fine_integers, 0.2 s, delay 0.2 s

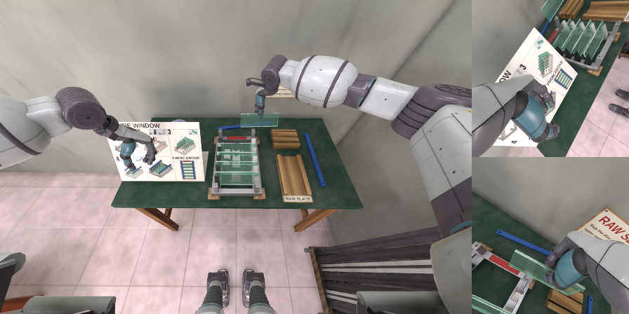R 769 -125 192, -26 0 -97, 97 0 -26, 0, tips 21 47 153, 34 67 155, 9 68 154. L 446 366 225, -37 20 -91, -79 44 42, 40, tips 21 -28 153, 34 -88 154, 9 -88 154. Base. Head 0 54. Camera 116 0 728, 58 0 -81, 0 -100 0
76935,-12451,19232,-20856,-20749,2759,0,2143,4749,15269,3415,6683,15473,946,6775,15400,44566,36562,22511,14599,-24654,-5464,4038,2127,-2751,15273,3394,-8844,15431,947,-8813,15386,0,0,0,15,9507

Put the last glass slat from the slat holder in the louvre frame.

75019,-2704,17773,-20125,-20000,3950,0,2346,6703,14533,3106,5698,15083,830,5865,14948,44547,36572,22518,14601,-24657,-5447,4060,2141,-2729,15276,3398,-8798,15425,944,-8821,15382,17,-14,1,16,9505
